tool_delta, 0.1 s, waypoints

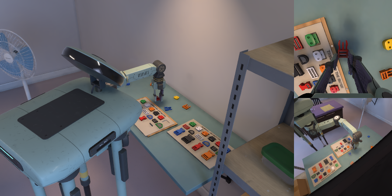R 80 991 1484, 1 100 1, 96 -1 29, 27. Base. Camera 1042, 0 55 83, 100 0 0

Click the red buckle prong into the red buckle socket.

R482474489500499517473 B500500500
